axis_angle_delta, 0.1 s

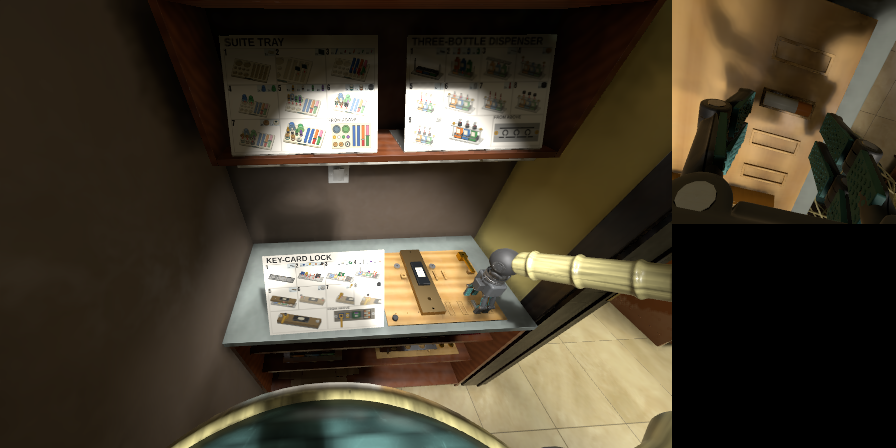R 570 -566 55, 0 0 -100, -100 -1 0, 64. Base. Camera 136 -7 843, 76 -3 -65, -5 -100 0

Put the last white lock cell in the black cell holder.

position: 0.0 0.2 0.0
base: 0.0 0.0 0.0
